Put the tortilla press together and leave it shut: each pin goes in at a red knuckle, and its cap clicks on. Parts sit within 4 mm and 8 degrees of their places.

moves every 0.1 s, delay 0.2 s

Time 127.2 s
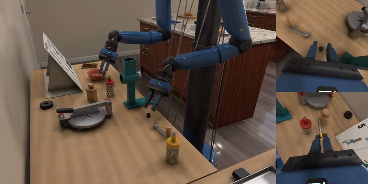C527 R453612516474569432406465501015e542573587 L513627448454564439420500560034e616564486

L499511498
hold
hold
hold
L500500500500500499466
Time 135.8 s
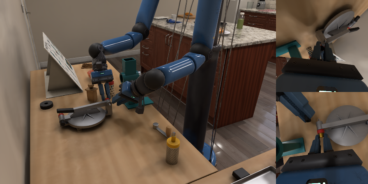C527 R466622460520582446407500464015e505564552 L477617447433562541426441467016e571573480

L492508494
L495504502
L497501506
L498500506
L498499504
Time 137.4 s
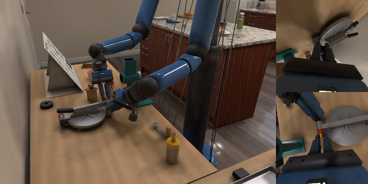C527 R466622460521582446407500464015e505564552 L471623444433562541426441468016e566573475

L500500501
R500500498 L500500503500501499500
R501500497 L499500505
R501500496 L498500506
R502499495 L499500505
R502499494 L499500505
hold
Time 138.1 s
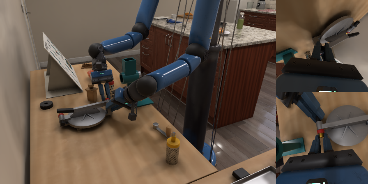C527 R466622460521582447407500464015e505564552 L471623444434563541425442469016e566573475

R502500495
R501500496 L500500503
R501500498 L501500501
hold
hold
hold
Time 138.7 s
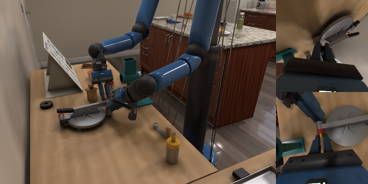C527 R466622460521582447407500464015e505564552 L471623445434563541425442469016e566573475

R501500500500500500500
hold
hold
hold
R500499500
hold
hold
hold
R500500500500500500510 L500500500500500500510
R500500500500500500506 L500500500500500500506
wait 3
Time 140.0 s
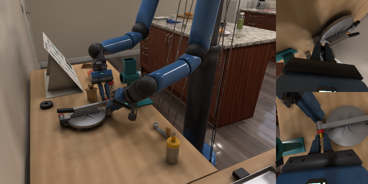C527 R466622460521582447407500463015e505564551 L471623445434562542425442468016e566573475

hold
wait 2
R500497501 L502497499
R499494502499501500500 L505493499
R498488505 L511486499
R498482509 L517480499
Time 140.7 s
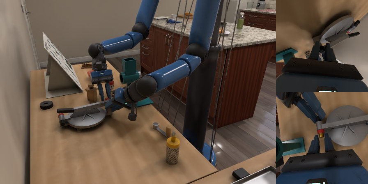C527 R466621460521582447407500463021e505564552 L471622444434562542425442468022e566573475

R498480513 L521476501
R498483516 L522474502
R498489514 L518480502
R499496511 L512488502
R500500506 L505494501
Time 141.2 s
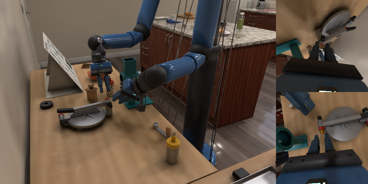C527 R464613466520582446407500464021e507566556 L480611444434563541425442468022e572574480

R499500501 L501498500
hold
hold
hold
hold
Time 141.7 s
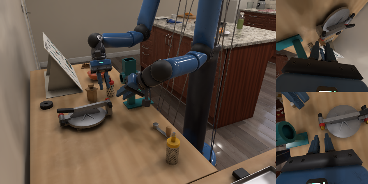C527 R464612469520582446407500464021e507567558 L483608445434562542425442468022e573574482

hold
L500500500
hold
hold
hold
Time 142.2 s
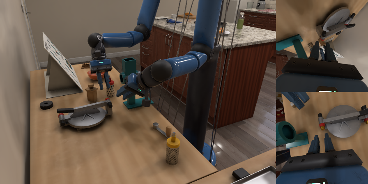C527 R464612469520582446407500464021e507567558 L483608445434562542425442468022e573574482

hold
hold
hold
hold
hold
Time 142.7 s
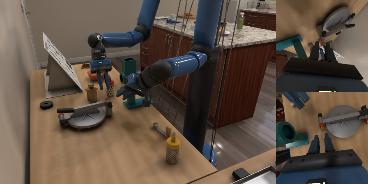C527 R464612469520582446407500464021e507567558 L483608445434562542425442468022e573574482

done
